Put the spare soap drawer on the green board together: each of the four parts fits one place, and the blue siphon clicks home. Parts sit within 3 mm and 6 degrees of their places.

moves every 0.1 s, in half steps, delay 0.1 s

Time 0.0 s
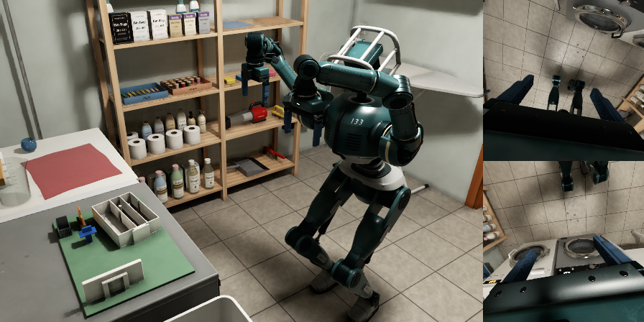C529 R512636623500600500561500421110e528606692 L544634531499600501439499579110e614603544

hold
R500496500 L500496500
R500484500e500484500 L500484500e500484500
R500468500e500466500 L500468500e500466500
R500454500e500456500 L500454500e500458500
R500446500e501456496 L500446500e495458503
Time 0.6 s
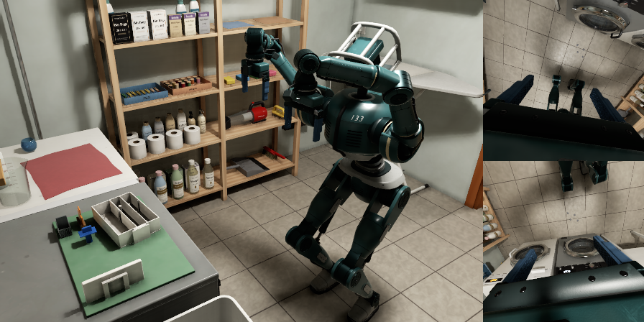C529 R512629623500600500561500421110e528600692 L544628531499600501439499579110e614597544

R500452500e501456498 L500452500e497458503
R500458500e500458500 L500458500e500458500
R500458500e500458500 L500460500e500458500
R500460500e500460500 L500460500e500458500
R500460500e500460500 L500460500e500460500
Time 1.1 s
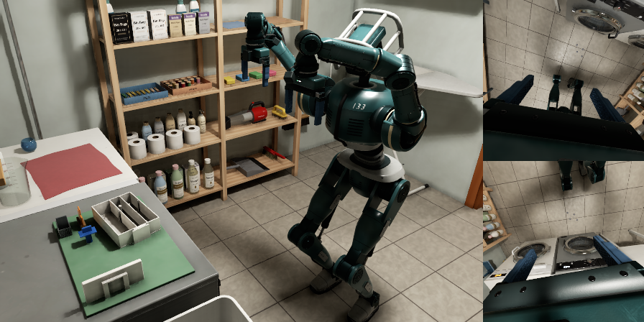C529 R512617623500600500561500421110e528588691 L544615531499600501439499579110e614586544

R500462500e499460502 L500462500e501460498
R500472500e499462504 L500472500e506458496
R500488500e499478504 L500488500e506474496
hold
R500500500
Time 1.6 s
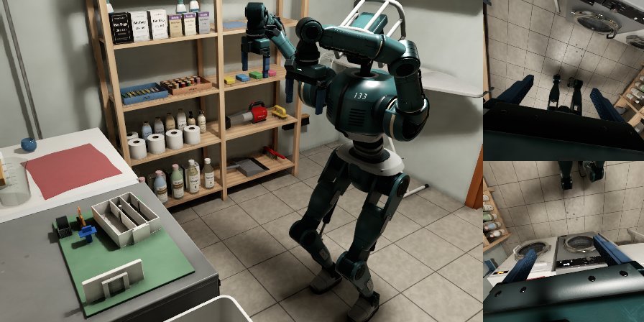C529 R512611623500600500561500421110e528581692 L544610531499600501439499579110e615578544

L500498500
hold
hold
B504500501
B511500504
B521501508
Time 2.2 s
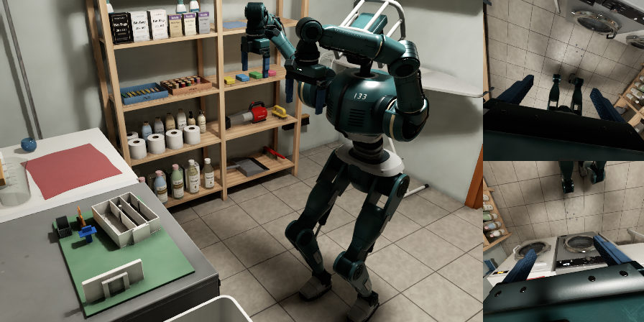C529 R511611623500600500561500421110e528581691 L544609531499600500439499579110e614578543

B530501511
B538501513
B545501516
B551502519
B557502521
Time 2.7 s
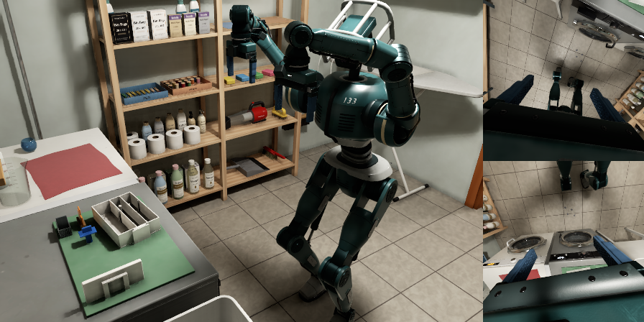C529 R495611602500600500566500425110e507581671 L533609512499600500435499576110e602578528

B561502522
B565503524
B567503525
B569503525
B569503525
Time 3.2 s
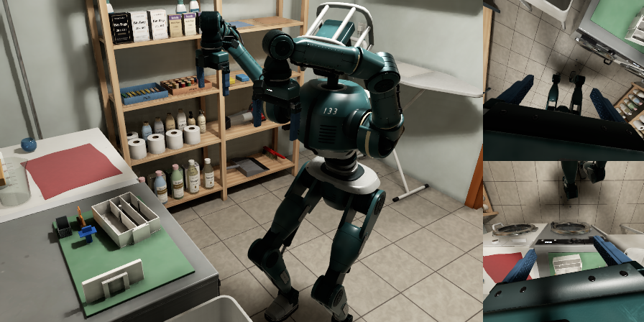C529 R471611567500600500572500431110e477581637 L517609481499600501428499569110e585578504

B569503525
B566502524
B563502523
B559502522
B554502520
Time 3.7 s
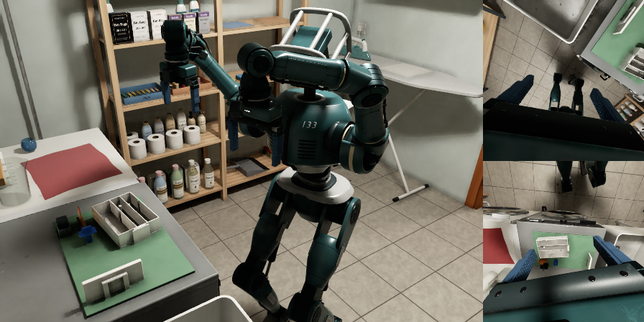C529 R452611534500600500578500437110e455581608 L505609452499600501422499563110e572578483

B548502518
B541501515
B533501512
B524501509
B516501506
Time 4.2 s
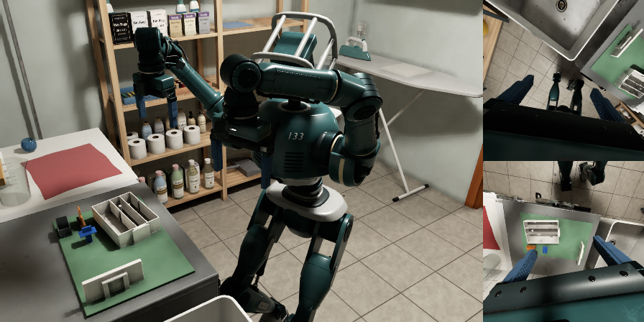C529 R440611508500600500581500442110e437581578 L498610429499600501419499558110e562578462

B507500503
hold
hold
hold
hold
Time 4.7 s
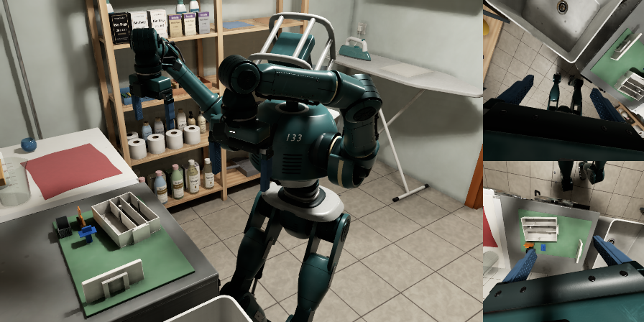C529 R440611506500600500582500442110e435581577 L498609428499600500418499558110e562578461

hold
hold
R497512491500502500491e490510492
R491528478500504500482e479518480
R482550460500508500500
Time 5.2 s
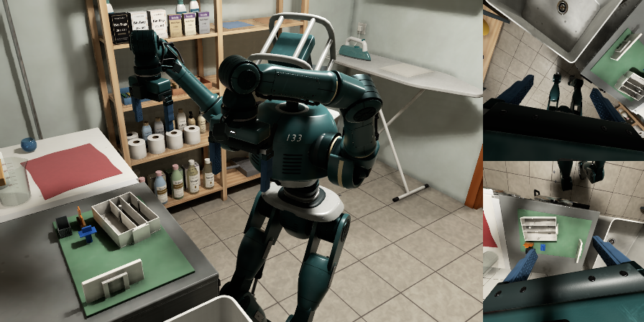C529 R439613505500600500581500442103e435582576 L498609428499600500418499558110e562578461

R478568446500510500485
R474580439500510500500
R472582433500512500490e489518450
R472584433500512500500e493518445
R472584433499512502490e492522442
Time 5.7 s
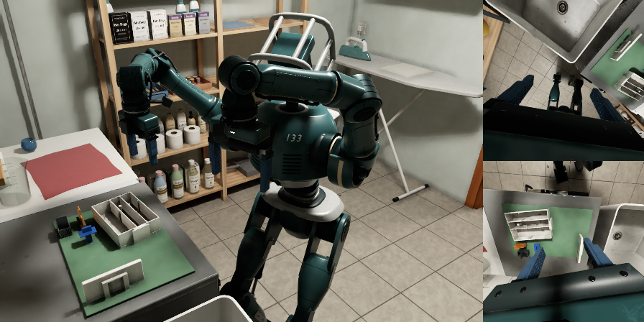C529 R432634487501600501574500433074e430588561 L498609428499600500418499558110e561578461

R472584433497512501500e484536440
R472584433498512499491e481546437
R472584433498514499500
R472584432499514502491
R474584432499512502500
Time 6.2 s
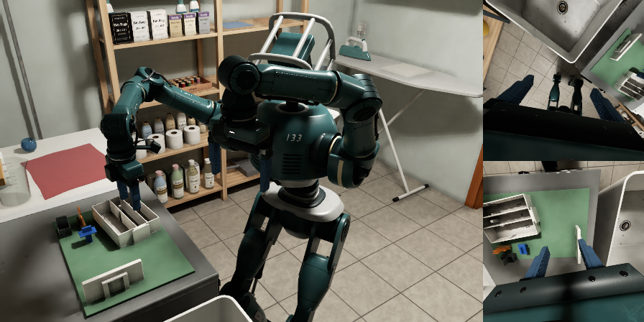C529 R424657469500600501565500424048e427599544 L498609428499600500418499558110e562578461

R472584433497512501490
R472584433497512501500
R471582435499512502500
R477572442500510500500
R482558454500508500500
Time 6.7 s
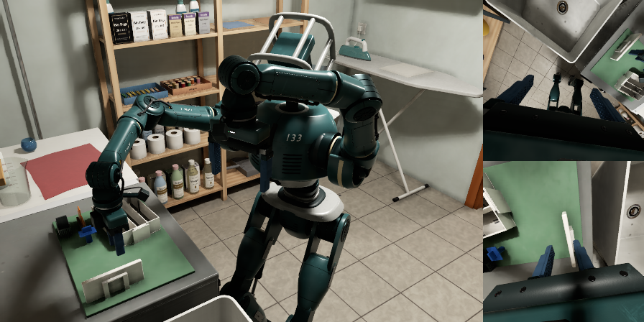C529 R418678453500600501558500418038e429612528 L498609428499600500418499558110e562578461

R489534471497506501500
R494514485
R497504495
hold
hold
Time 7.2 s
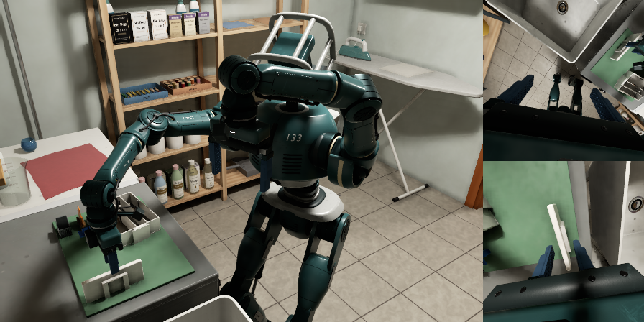C529 R416684448500600500555500416038e432620520 L498609428499600500418499558110e562578461

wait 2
R497506501
R495514503500498500500
R494522504500496500500
R496524505500496500500
R497524503
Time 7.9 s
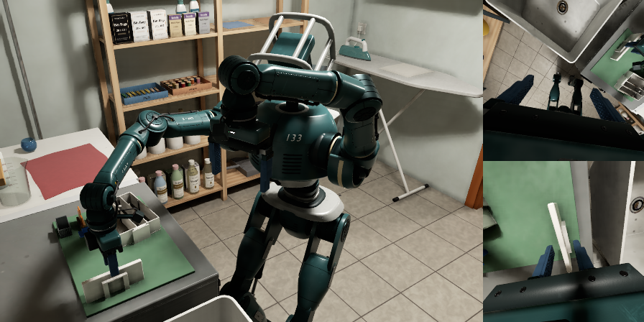C529 R415688448500600500556500417038e431622521 L498609428499600500418499558110e562578461

R499522502500500500462
R500516500
R500510500
hold
R500502500
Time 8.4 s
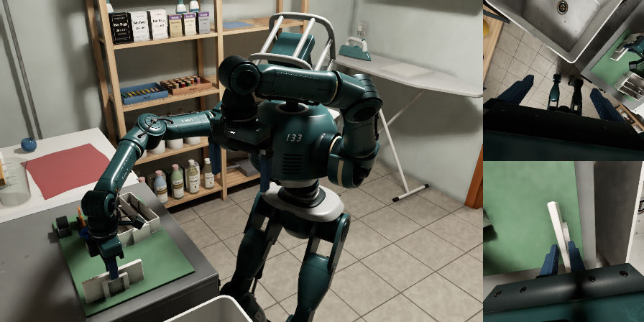C529 R414692449500600500557500418015e431623521 L498609428499600500418499558110e562578461

hold
hold
R500486500500502500500
R501466504500508500500
R503440516500526500500
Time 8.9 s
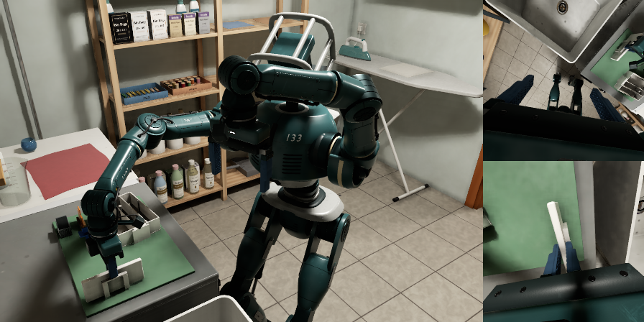C529 R415689449500600500554500416011e431622521 L498609428499600500418499558110e562578461

R504426527500546500500
R505436535500562500500
R505458542501572498500
R506480544501576498500e475482549
R507494547500578500500
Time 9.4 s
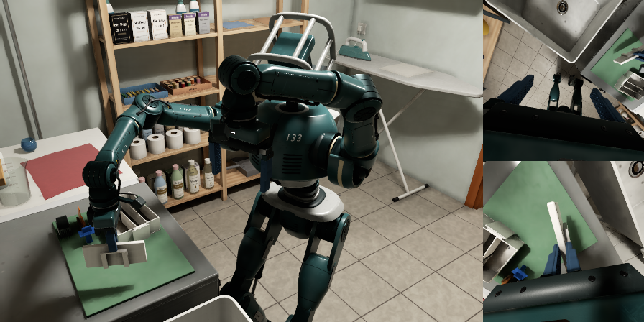C529 R416675459500600500500500400011e426611533 L498609428499600500418499558110e562578461

R506500546500580500500
R506498544500580500500e480492546
R506498544501578498500
R506500544501578498500e483496545
R507500547500578500500e483496545
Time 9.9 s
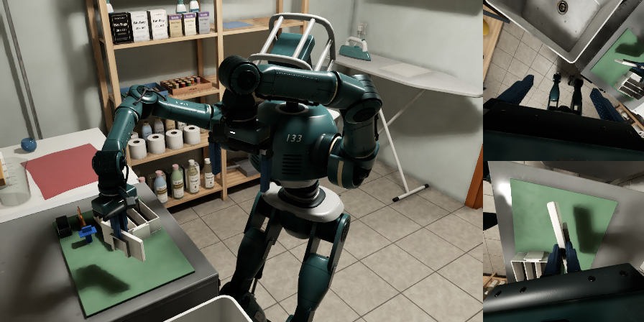C529 R418675471500600500432500427011e421608545 L498609428499600501418499558110e561578461

R507500547500578500500
R506500544500580500500e485500544
R506500544500580500500e487502544
R506500544501578498500e492498544
R506498546501578498500e489506545
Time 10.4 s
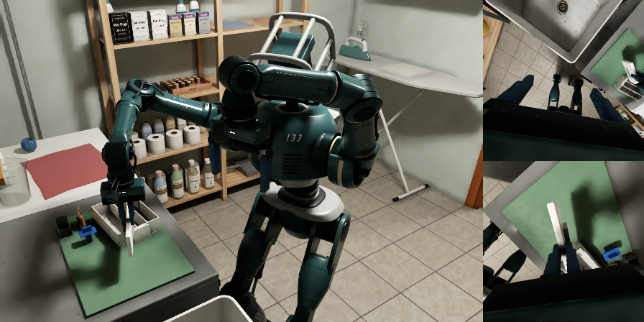C529 R420676484500600499400500492011e417608558 L498609428499600500418499558110e561578461

R507498547500578500500e489510545
R508500545500578500500e492506544
R506500544502578501500e490514543
R507500542503574499500
R505506535501560498500
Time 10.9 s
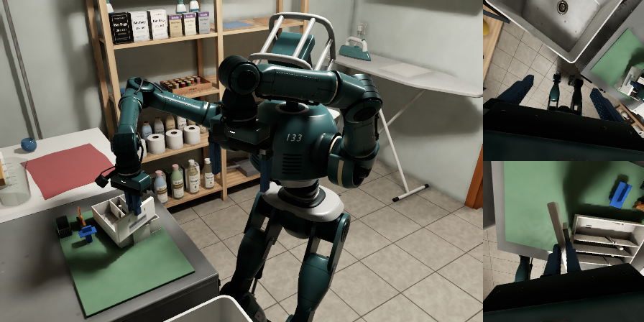C529 R421675495500600500416500554011e415610568 L498609428499600500418499558110e562578461

R504510527500544500500
R502510513500524500500
R501506504500510500500
hold
hold
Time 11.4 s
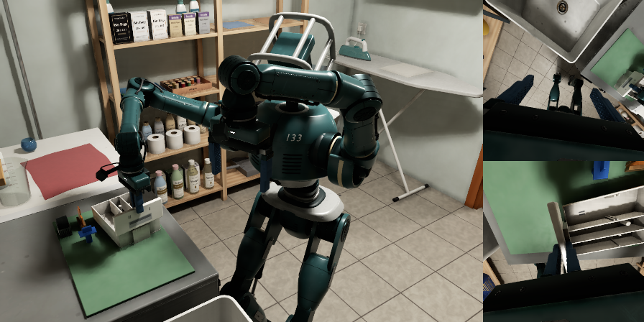C529 R422677500500600500435500576011e414612574 L498609428499600500418499558110e562578460

R500500500
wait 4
R503504499
R506510496
R505512497
R503510499
R500508500e496514499
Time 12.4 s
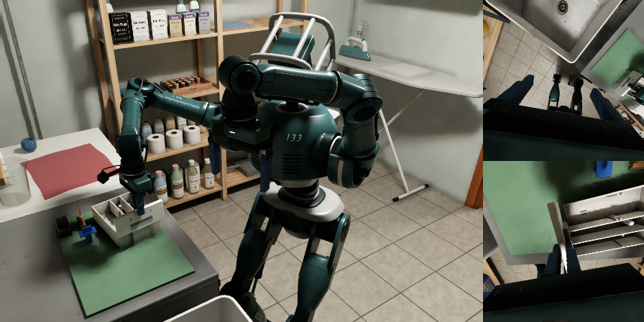C529 R423679499500600500435500576011e414612573 L498609428499600500418499558110e562578461

R500506500e494518498
R500506500
R500506500
R500508500
R500508500
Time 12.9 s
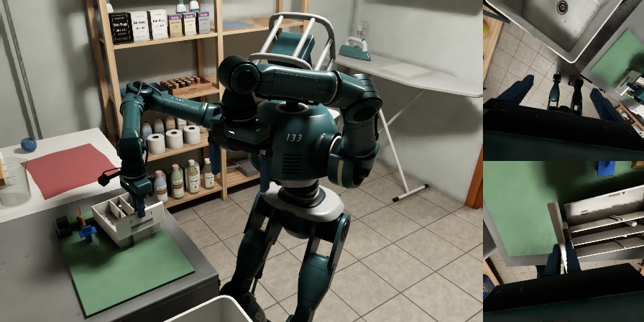C529 R423681499500600500434500576011e413615573 L498609428499600500418499558110e562578461

hold
hold
hold
R500508500
R500520500
R500528500
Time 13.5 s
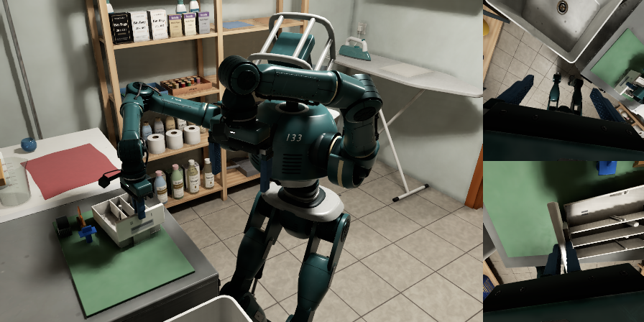C529 R423683499500600500435500576011e413616572 L498609428499600500418499558110e562578461

R500530500
R500530500
R499526502
R500520500
R500514500
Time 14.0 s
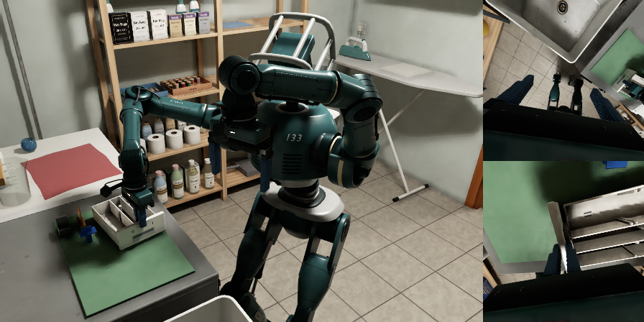C529 R423691499500600500435500576011e412618571 L498609428499600500418499558110e562578461

hold
hold
hold
R500502500501500498515
hold
R500500500
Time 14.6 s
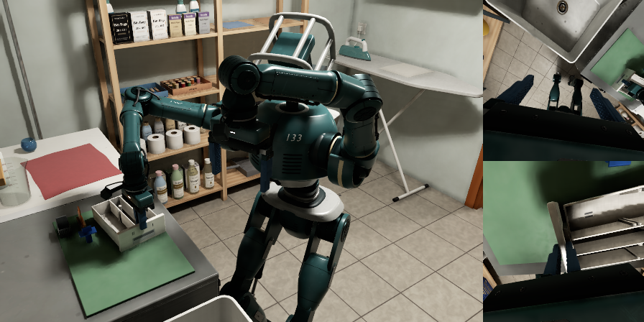C529 R423692499501600500435500576013e412619571 L498609428499600500418499558110e562578461

hold
hold
hold
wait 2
R496484501
R487470500
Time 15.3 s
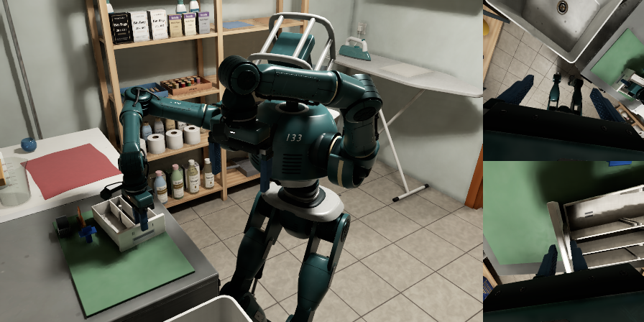C529 R423692499501600500435500576026e412619571 L498609428499600500418499558110e562578461

R464466500500504500500
R437470500500508500503
R411482500501510503500
R396494501501510503503e500502494
R388502500500510500500e500502487
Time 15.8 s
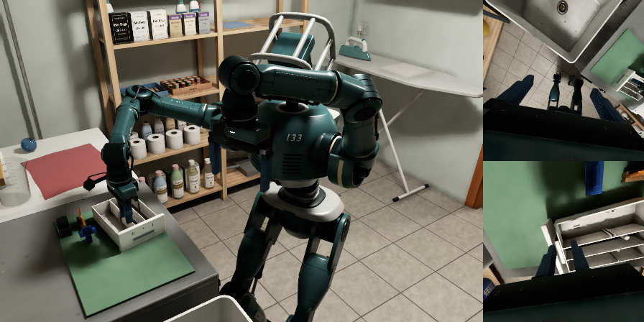C529 R407685499500600500439500579032e412619573 L498609428499600500418499558110e562578461

R390502501500510500500
R404506502499510502500
R423508502499508502500
R453510501
R479508499
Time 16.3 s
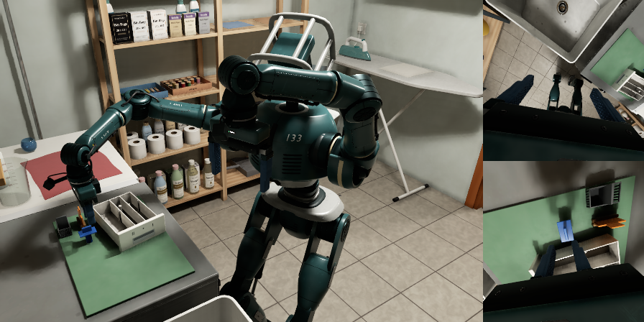C529 R382686499501600500446501584032e412621567 L498609428499600500418499558110e561578461

R494506498
hold
hold
hold
hold
R500506500
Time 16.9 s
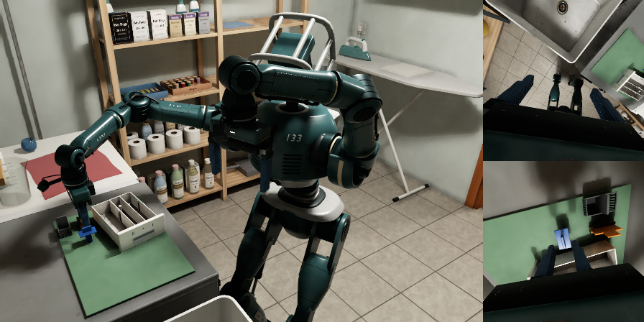C529 R380687499500600500446500584032e412621566 L498609428499600500418499558110e562578461

R502514501
R502522501
R503526499
R503526499
R500522500500502500468
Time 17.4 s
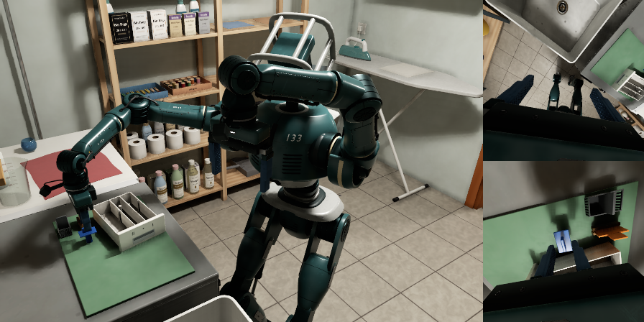C529 R381692499500600500446500584032e411623566 L498609428499600500418499558110e562578461

R500516500
R500510500
hold
hold
hold
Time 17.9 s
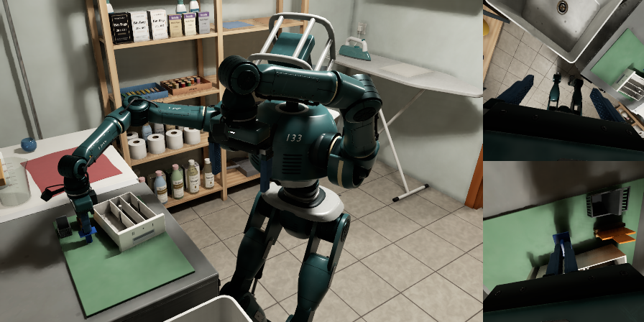C529 R381695499500600500447500585005e411625566 L498609428499600500418499558110e562578461

R500484500
R499466502
R503442509500510500500
R510428520500524500500
R518438540502546501500
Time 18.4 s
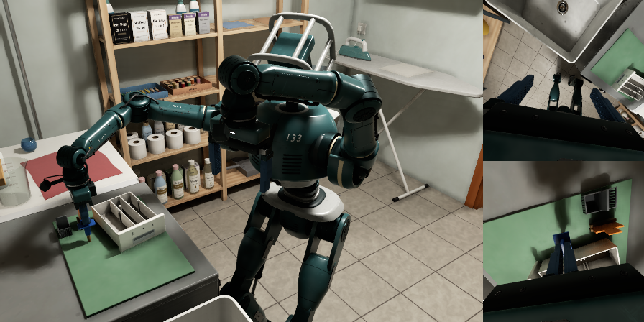C529 R382683501500600499454501589005e412621570 L498609428499600500418499558110e561578461

R524460554503564499500
R527482564501574498500
R530496567500578500500
R530500567500580500500
R531500565501580498500
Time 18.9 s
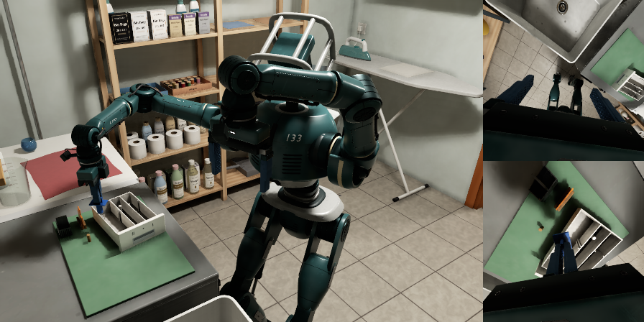C529 R388678516499600500513500599005e413621585 L498609428499600501418499558110e561578461

R531500565501578498500
R529502565501574498500
R523506552500562500500
R516510535502546501500
R508510520503524499500
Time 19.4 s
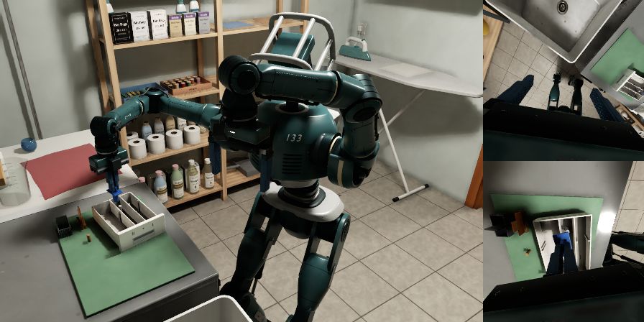C529 R396679533500600500573500568005e417630604 L498609428499600500418499558110e561578461

R504506508501510498500
hold
R500502500
hold
hold
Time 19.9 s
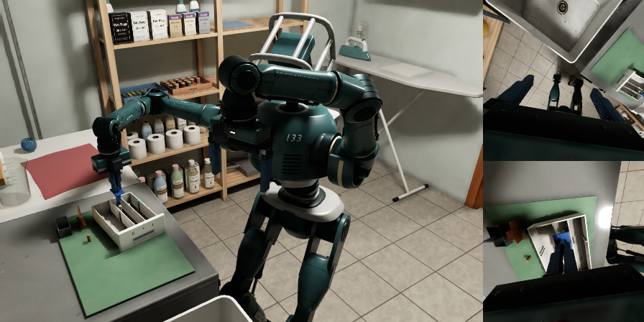C529 R396680534500600500576500565005e418631605 L498609428499600500418499558110e562578461

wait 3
R500506500
R502512501
R502518501
R500522500
R500526500
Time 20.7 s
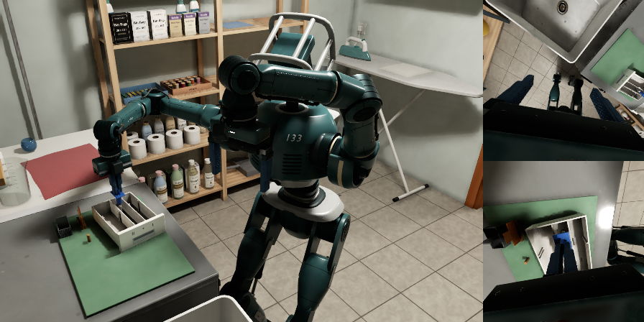C529 R396684534500600500576500565005e418632606 L498609428499600500418499558110e561578461

R500526500
R500516500
R500506500
hold
hold
R500508500
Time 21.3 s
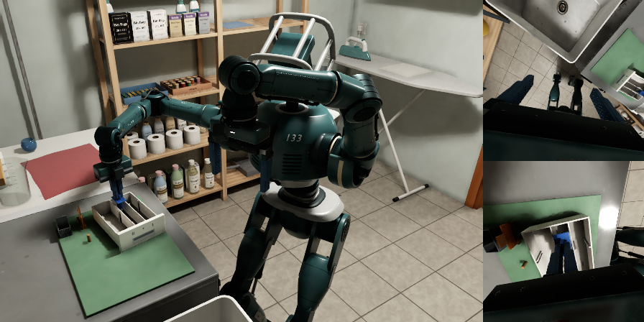C529 R396688534500600500576500565005e418633606 L498609428499600500418499558110e562578461

R500518500
R500524500
R500522500
R502520501
R500518500
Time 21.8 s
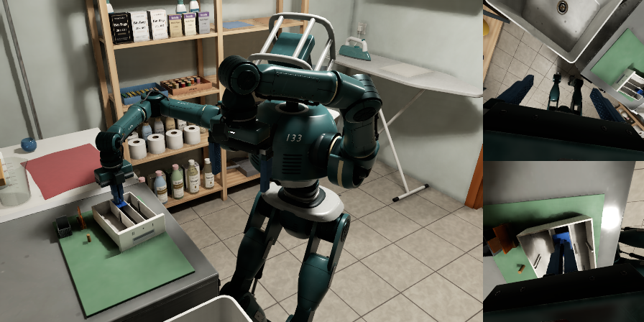C529 R396693534500600500576500565005e418633606 L498609428499600500418499558110e561578461

R500520500500498500500
R500524500
R499524502
hold
R499514502
R499506502
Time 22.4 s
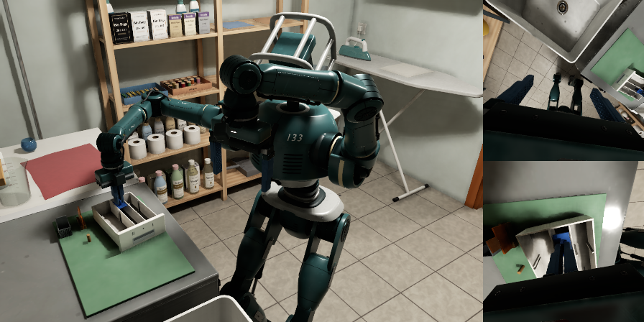C529 R396693534500600500576500566005e418633606 L498609428499600500418499558110e562578461

R500498500
R500494500500500500500
R500492500
hold
hold
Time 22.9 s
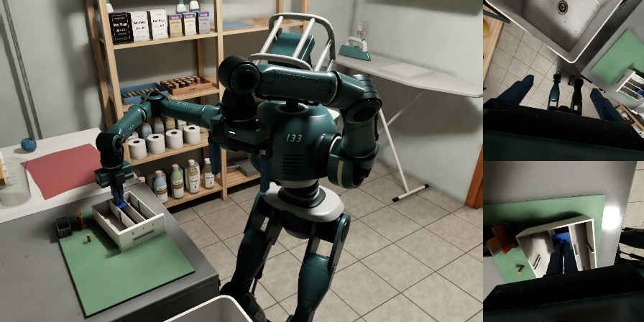C529 R396692534500600500575500566005e418634606 L498609428499600500418499558110e561578461

hold
hold
R500502500
R500506500498500499515
hold
hold
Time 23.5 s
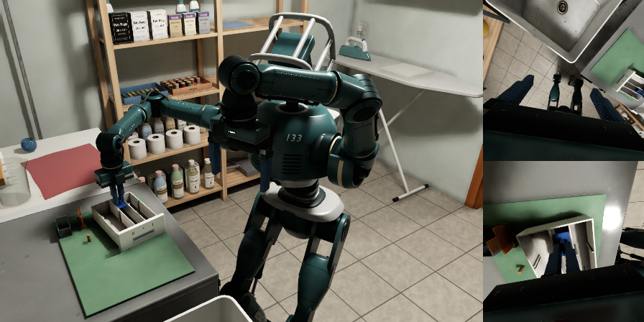C529 R396693534500600500575500566018e418634606 L498609428499600500418499558110e561578461

hold
hold
hold
R502486501
R498470499
R487460494500502500500
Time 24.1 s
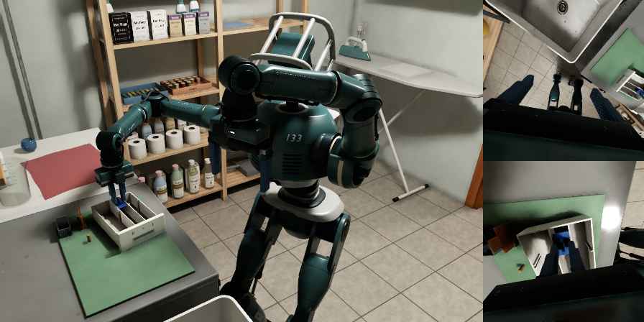C529 R396690534500600499575500566020e418633606 L498609428499600500418499558110e561578461

R473460487500504500505
R450476475500508500500
R429492466502510501505
R416500461502512501500
R414502460500512500500
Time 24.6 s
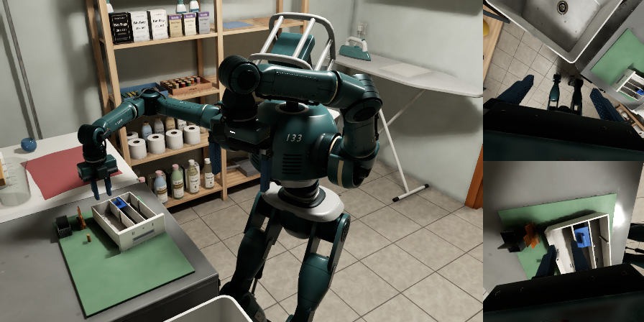C529 R384684528500600500579500561029e415629598 L498609428499600500418499558110e562578461

R424502464499510502500
R438500471499510502500
R461500483
R483500494
R494500498
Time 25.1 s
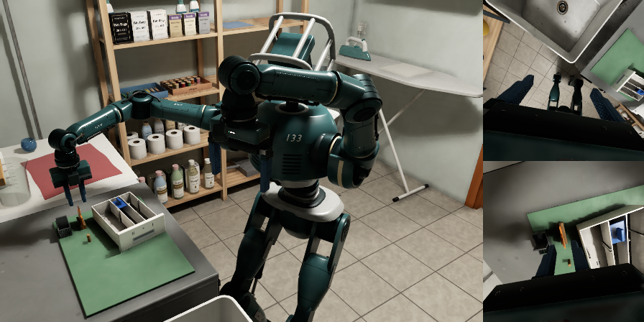C529 R368684520501600500584500554029e411625581 L498609428499600500418499558110e562578461

hold
hold
hold
hold
R500510500
R500520500
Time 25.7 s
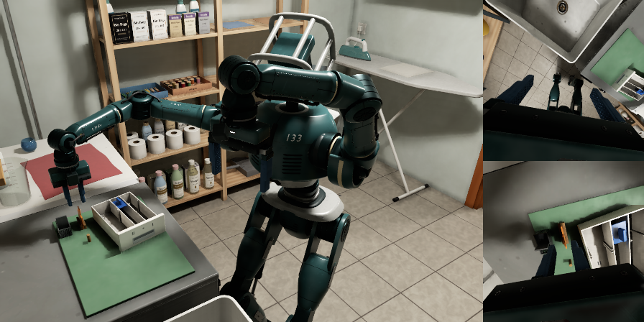C529 R367684520500600500584500554029e411625581 L498609428499600500418499558110e562578461

R500528500
R500530500
R502530501
R502526501500500500471
R500520500
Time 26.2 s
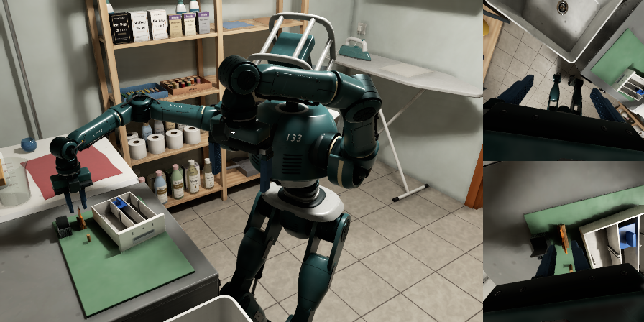C529 R368692520500600500584500554029e411628581 L498609428499600500418499558110e561578461

R500514500
hold
hold
R500500500
hold
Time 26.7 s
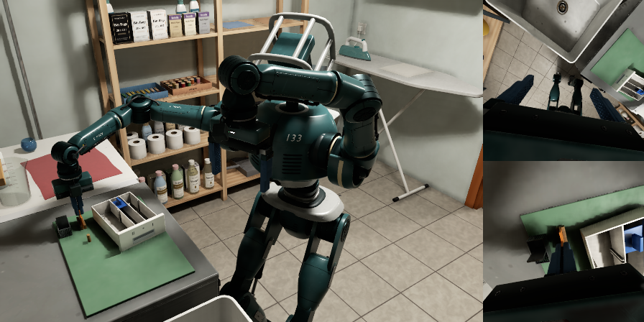C529 R367694520500600500584500554002e411628580 L498609428499600500418499558110e562578461

hold
R500484500
R500466500500498500500
R506442500500490500500
R513428498500476500500
R524438498500456500500
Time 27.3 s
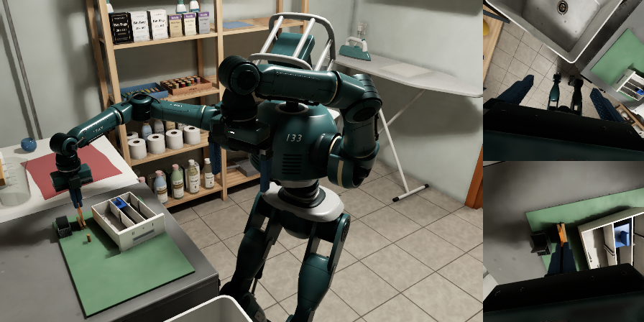C529 R368685520500600500581500559002e411627581 L498609428499600500418499558110e561578461

R532460498501436498500
R539482498501426498500
R541494497500422500500
R542500495500422500500
R541500497500422500500
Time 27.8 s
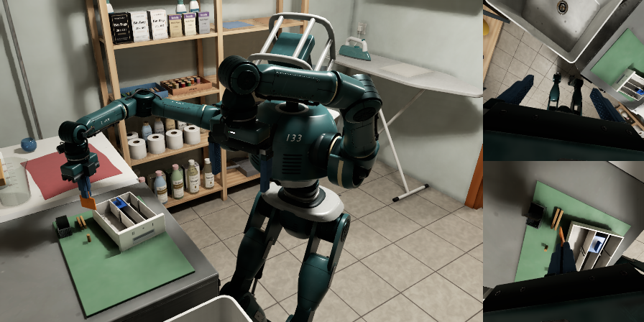C529 R379678519500600500523500597002e412625587 L498609428499600500418499558110e561578461

R541500497500422500500
R543500498501420498500e502498511
R541500497501422498500e503496509
R539502496500426500500
R532506498500440500500
